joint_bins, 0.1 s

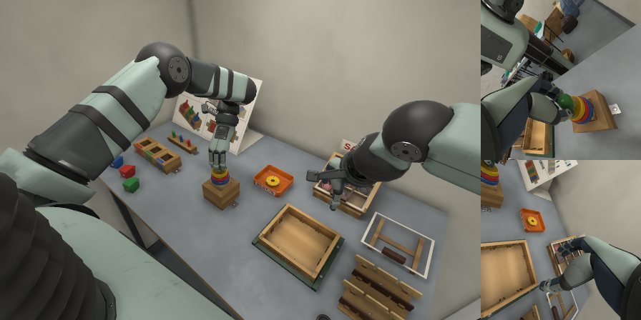R joints 119 38 76 119 64 10 -31, 485 -93 198, -1 0 -100, 92 39 -1, 64, tips 13 1 105, 20 77 105, 5 77 105, -8 34 55. L joints 116 2 14 61 65 -92 140, 482 220 139, -1 -1 -100, 96 29 -1, 18, tips 12 -24 104, 17 -55 105, 4 -53 105, -10 -50 102. Torso joints 758. Base. Camera 81 -111 577, 65 42 -63, 54 -84 0

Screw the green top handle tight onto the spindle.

128 127 128 128 128 128 129 203 128 128 128 128 128 128 128 128 128 128 128 128 134 114 117 140 110 137 108 9 128 128 128 128 128 128 128 128 128 128 128 128 128 128 128 128
